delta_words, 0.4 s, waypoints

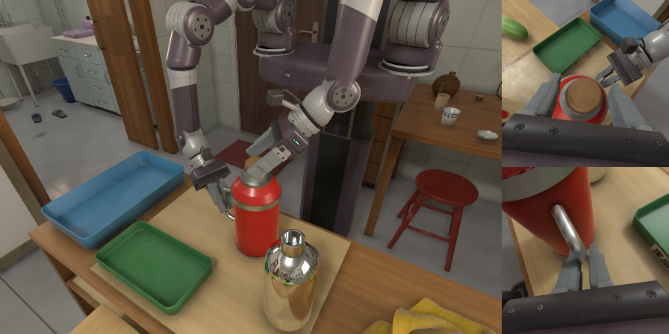R -79 531 579, 45 66 -59, -80 0 -61, 15. L -1 356 530, -74 67 -3, -4 0 100, 70. Base. Camera 627, -1 57 82, 100 2 0

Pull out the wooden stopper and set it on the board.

R right 0 close 15 L down 1 close 40 B500500500
